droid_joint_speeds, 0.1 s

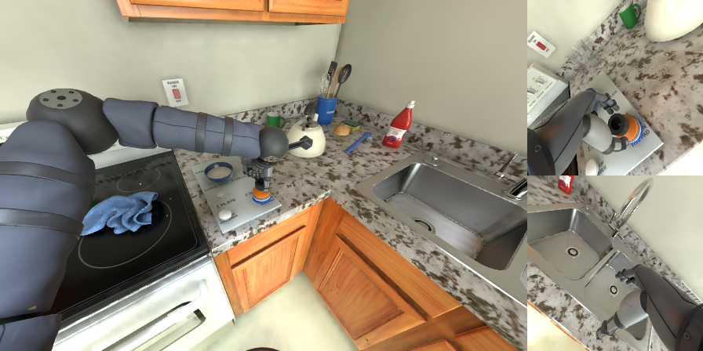R joints 99 121 -59 125 -99 98 -138, 252 -561 192, 0 0 -100, 71 -71 0, 96, tips 15 -12 123, 21 106 124, 4 106 125, -13 107 122, -28 104 102. L joints 113 16 -110 98 74 -84 108, 565 41 72, 0 -1 -100, -91 -42 0, 54, tips 15 -12 125, 24 -81 126, 7 -81 126, -10 -40 66, -21 -39 60. Torso joints 645. Base. Head 4 39. Camera 135 5 447, 78 5 -63, 7 -100 0

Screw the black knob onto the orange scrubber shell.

[0.01, 0.01, -0.01, -0.03, 0.00, -0.01, -0.03, 0.00, 0.000, 0.000, 0.000, 0.000, 0.000, 0.000, 0.000, 0.000, 0.000, 0.000, 0.000, 0.000, 0.000, 0.000, 0.000, 0.03, -0.71, -0.24, -1.02, 0.95, -0.81, 1.33, 0.44, 0.000, 0.000, 0.000, 0.000, 0.000, 0.000, 0.000, 0.000, 0.000, 0.000, 0.000, 0.000, 0.000, 0.000, 0.000, -0.004, 0.000, 0.000, 0.00, 0.00, 0.00]
